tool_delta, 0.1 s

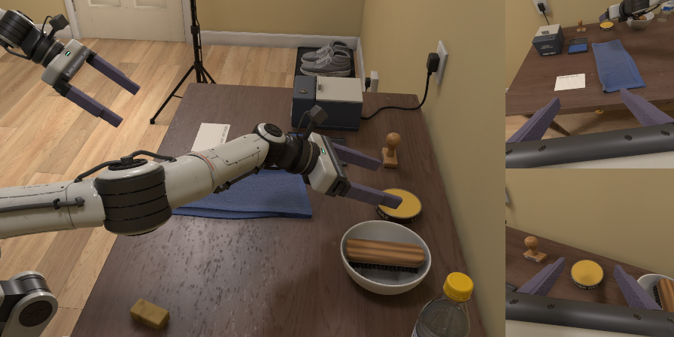R 248 606 731, 89 43 12, 13 0 -99, 104. L -287 548 939, 77 64 -6, -8 0 -100, 128. Camera 688, 0 62 79, 100 1 0

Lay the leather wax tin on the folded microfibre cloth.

R502504502500501500500 L499498495500500500500
